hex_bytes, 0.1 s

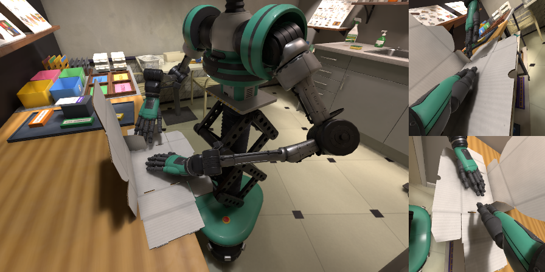R -202 439 693, 3 98 18, -19 19 -96, 29, tips 56 104 74, 27 143 96, 4 153 102, -18 145 97, -40 123 85. L -110 513 490, -26 95 18, 84 31 -44, 30, tips 55 -104 75, 27 -144 97, 4 -153 102, -18 -145 98, -40 -123 85. Base. Camera 1291, 0 57 82, 100 0 0

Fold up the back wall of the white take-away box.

84687D7D384081887AAFF800800800800800800800800800800800800800800800800800800800800800D69800800800800800800800800800800800800800800800800800800
